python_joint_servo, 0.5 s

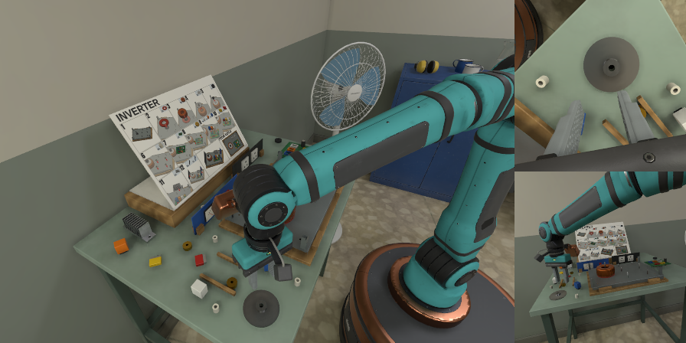R joints -68 7 100 0 74 75, 308 606 891, 0 0 -100, 12 99 0, 40. Base. Camera 77 818 1385, 62 -53 -58, -66 -75 -1
arm.servo_j([-1.184, 0.115, 1.737, -0.003, 1.290, 1.304])
arm.gripper.move(0.040)
base.move(0.000, 0.000, 0.000)

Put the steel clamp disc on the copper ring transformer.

arm.servo_j([-1.226, 0.158, 1.764, -0.002, 1.219, 1.120])
